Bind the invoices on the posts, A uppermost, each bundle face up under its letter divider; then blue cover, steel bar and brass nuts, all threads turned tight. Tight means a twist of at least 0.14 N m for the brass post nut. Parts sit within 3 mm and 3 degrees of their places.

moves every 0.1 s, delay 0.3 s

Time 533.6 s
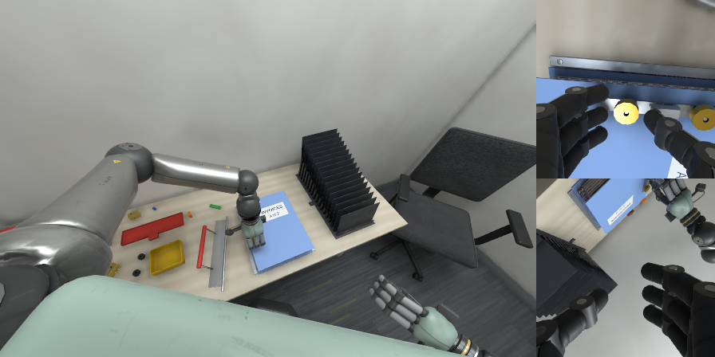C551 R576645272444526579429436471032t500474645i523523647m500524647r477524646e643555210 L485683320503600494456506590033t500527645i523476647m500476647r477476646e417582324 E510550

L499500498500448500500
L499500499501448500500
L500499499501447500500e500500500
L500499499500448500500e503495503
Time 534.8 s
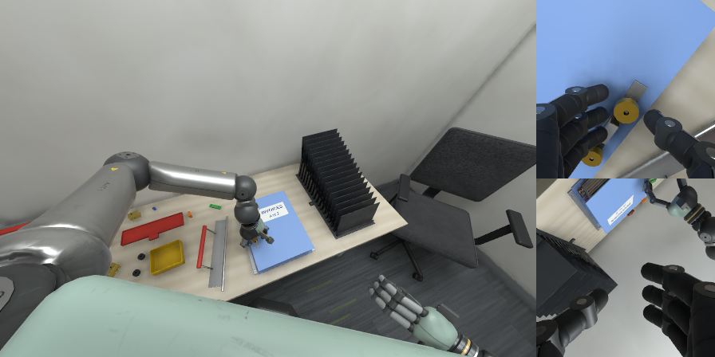C551 R576645272444526579429436471032t500474645i523523647m500524647r477524646e643555210 L485683320504600505434506425033t500527645i523476647m500476647r477476646e414587321 E510550

L499505500t500492500i500505500r500508500
L499504500i500505500m500505500r500505500
Li500505500m500505500r500505500
L499500499500503500500t500501500i500505500m500505500r500504500
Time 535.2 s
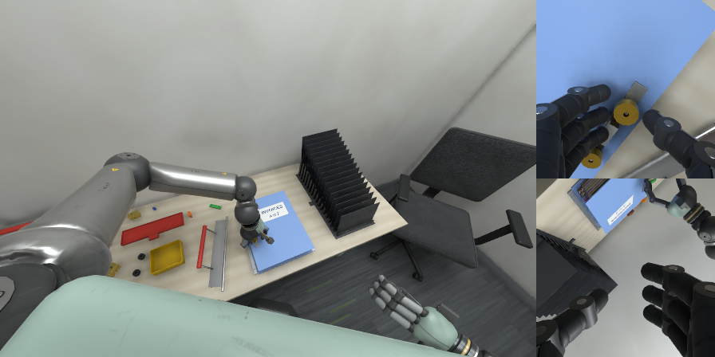C551 R576645272444526579429436471032t500474645i523523647m500524647r477524646e643555210 L485684320504600505434506425028t500524645i523478647m500478647r477478647e414588321 E510550

L499500500500509500500t500497499i500501500m500501500r500501500
L499500500500526500500t500493498i500501499m500503499r500501499
L499500499500543500500t500488496i500503498m500505498r500502499e500490504
L499499499500551500500r500503499
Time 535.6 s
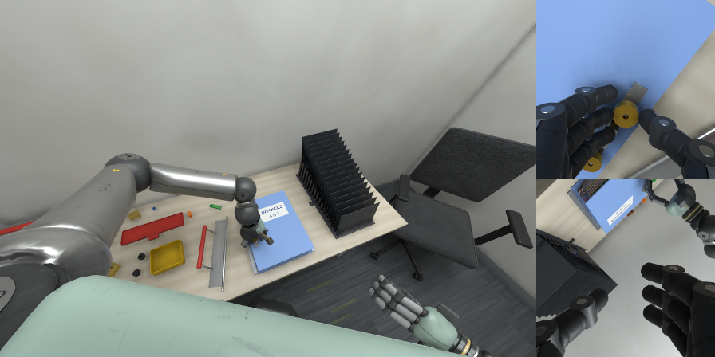C551 R576645272444526579429436471032t500474645i523523647m500524647r477524646e643555210 L485685320504600504431506427023t500522645i523484647m500481647r477484646e414588321 E510550

L499499501500553500500t500490497i500503499m500507498r500504499
L500499501499552500500
L500499500499553500500i500502500m500508497e507488506
L501499500500553500500m500509497
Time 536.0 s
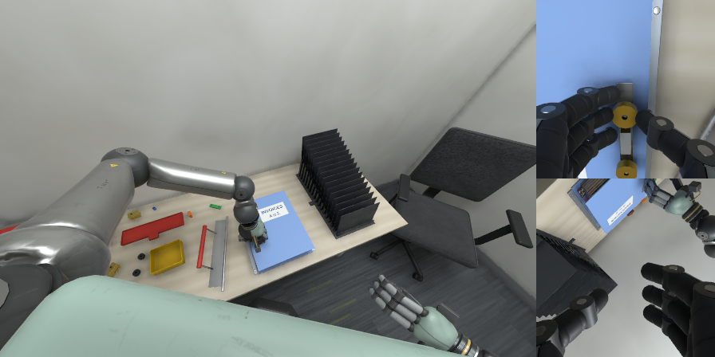C551 R576645272444526579429436471032t500474645i523523647m500524647r477524646e644555210 L485685320506600501402506483019t500518644i523486645m500481647r477487645e414585323 E510550

L501499500500552500500t500491497r500501500e511487507
L501499500499553499500
L500499499499553500500
L500499499500553500500e516487507
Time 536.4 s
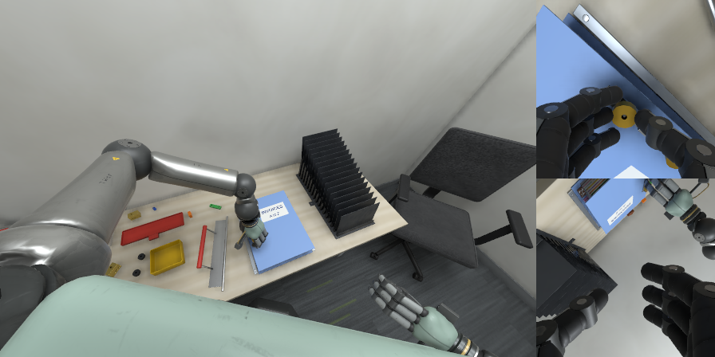C551 R576645272444526579429436471032t500474645i523523647m500524647r477524646e644555210 L485685320504600497419505559019t500518644i523488645m500481647r477489645e417580325 E510550

L500499499500553500500m500510497
L500499498499553500500
L500499498499552500500
L499499498500553500500e518486505
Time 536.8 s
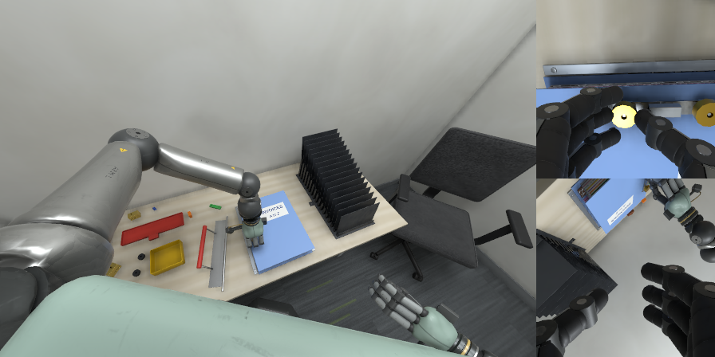C551 R576645272444526579429436471032t500474645i523523647m500524647r477524646e643555209 L485685320501600494487506599019t500517644i523488645m500481647r477489645e422575327 E510550

L499499498500552500500
L499499498500552500500e512492503
L498499498499553500500e507498501
L498499499499553500500
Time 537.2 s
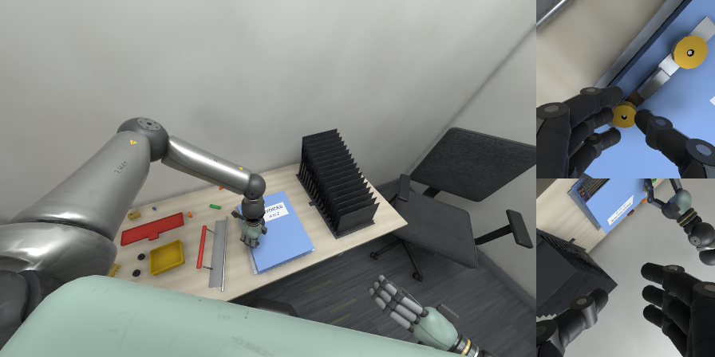C551 R576645272444526579429436471032t500474645i523523647m500524647r477524646e643555209 L486685320496600496561506579019t500518644i523488645m500481647r477489645e429569329 E510550

L497500499500553500500i500501500e506500500
L497500499500552500500t500494498i500499500m500508497r500499500
L497500499500552500500t500497499i500498501m500506498r500498501e498504499
L497501499500553500500
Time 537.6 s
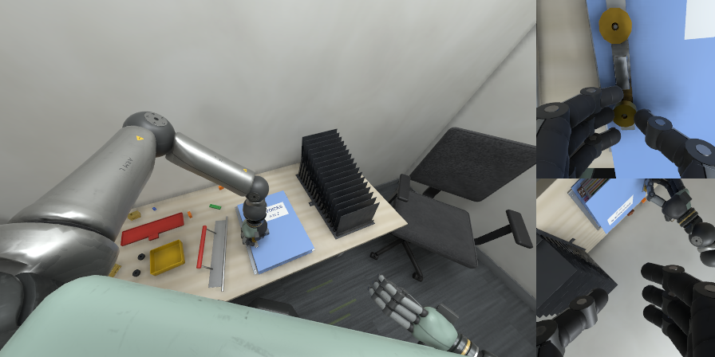C551 R576646272444526579429436471032t500474645i523523647m500524647r477524646e643555210 L486685320494600499599506510018t500517644i523488645m500482647r477489645e433566331 E510550

L497501499500553500500t500496499e494504499
L497501500500553501500
L497501500500549500500
L497501500500530500500
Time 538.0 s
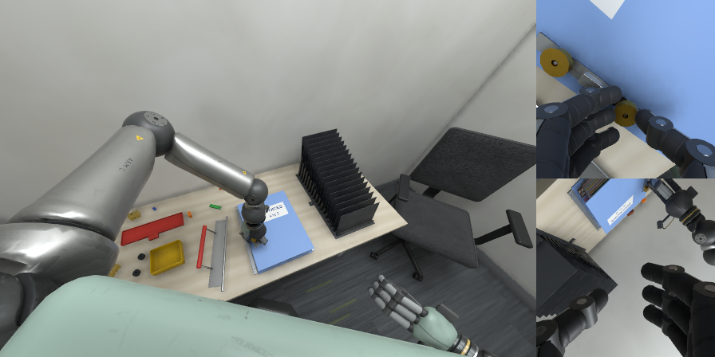C551 R576645272444526579429436471032t500474645i523523647m500524647r477524646e643555210 L486685320496600504576506436017t500518645i523487646m500483646r477488646e433566331 E510550

hold
hold
L497501500500500500500
hold
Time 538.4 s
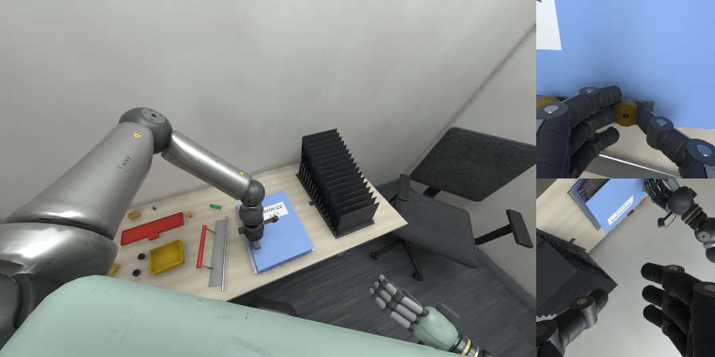C551 R576645272444526579429436471032t500474645i523523647m500524647r477524646e643555210 L486684320498600506529506405017t500519645i523487646m500483646r477488646e432564331 E510550

Lm500503500
Lt500496499
Lt500499500m500501500
Lt500501500m500500499
Li500499500r500499500
Lt500501500i500498500m500499500r500498500
Lt500501500i500498500m500498500r500498500
L499500500t500503499i500496500m500496500r500496500
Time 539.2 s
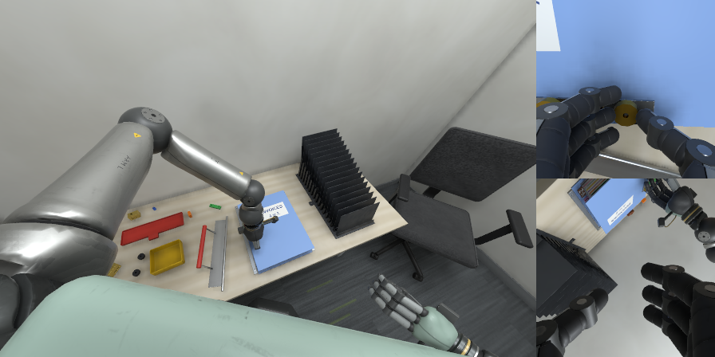C551 R576645272444526579429436471032t500474645i523523647m500524647r477524646e643555210 L485684320498600506529506404019t500519645i523487646m500483646r477488646e432564331 E510550

Lt500506499i500491500m500493500r500491500
Lt500507500i500492501r500491501
Lt500505500i500494501m500497501r500493501
L499499499t500501500
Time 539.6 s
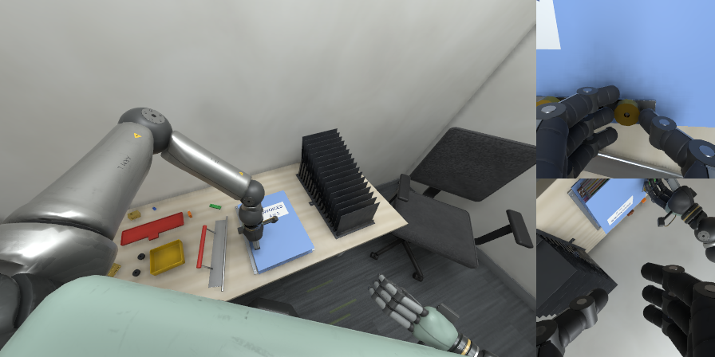C551 R576645272444526579429436471032t500474645i523523647m500524647r477524646e643555210 L485685320498600506529506405023t500522645i523485646m500481646r477485646e432564331 E510550

L499497499t500499500i500498500r500498500
L499495500500496500500
L499495500500477500500
L499497499501458500500
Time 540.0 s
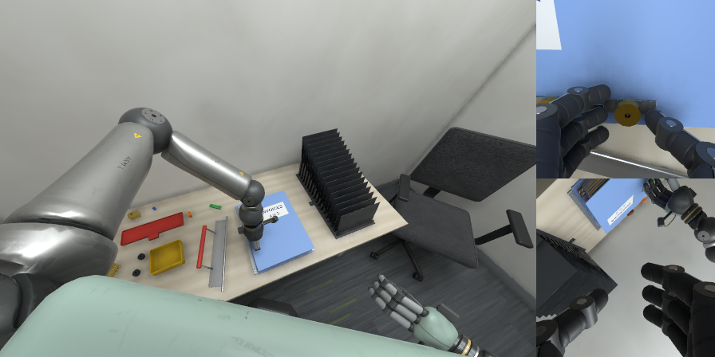C551 R576645272444526579429436471032t500474645i523523647m500524647r477524646e643555210 L485685320498600506529506405034t500528645i523477647m500475647r477477647e433564331 E510550

L500499499501449500500
L499499500501447500500
L499499500500447500500
L499500500500448499500
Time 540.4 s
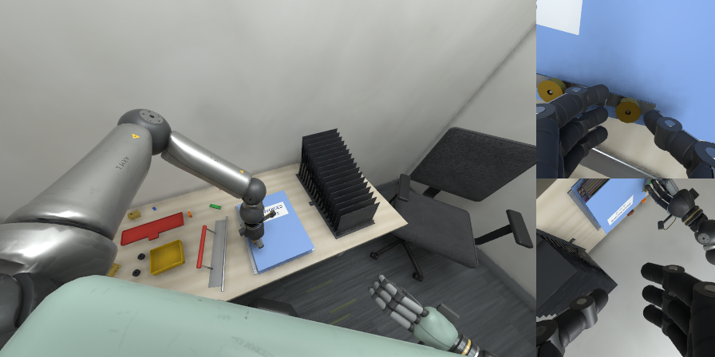C551 R576645272444526579429436471032t500474645i523523647m500524647r477524646e643555210 L485683320496600505559506419033t500526645i523476647m500476647r477476647e432566331 E510550

L499500499501448500500
L498499499501448500500
L499499499501447500500
L499500499500447500500
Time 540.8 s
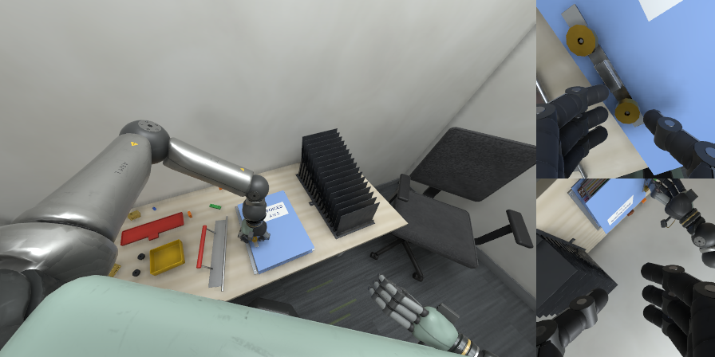C551 R576645272444526579429436471032t500474645i523523647m500524647r477524646e643555210 L485683320494600500599506487033t500526645i523476647m500476647r477476647e429572329 E510550

L499500499500447500500e490509496
L499500499501447500500
L499500499501447500500
L499499499501447499500
